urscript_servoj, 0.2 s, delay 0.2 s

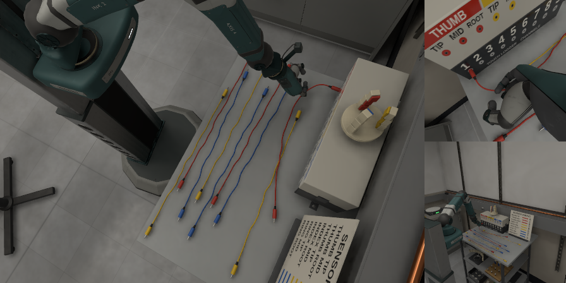R joints -18 61 96 -13 101, 659 222 80, 35 73 -59, 45 -68 -58, 10, tips 18 29 106, 17 65 108, 6 43 74. Torso joints 809. Base. Camera 642 -305 945, -22 25 -94, 94 33 -13
servoj([-0.3080, 1.0690, 1.6802, -0.2243, 1.7614])
rq_move(229)
set_thumb([0.018, 0.029, 0.106])
set_index([0.017, 0.065, 0.108])
set_middle([0.006, 0.043, 0.074])
set_torso([0.809])
set_base([0.000, 0.000, 0.0000])

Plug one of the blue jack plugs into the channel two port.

servoj([-0.3073, 1.0568, 1.7395, -0.3165, 1.4761])
set_base([0.000, 0.000, 0.0002])
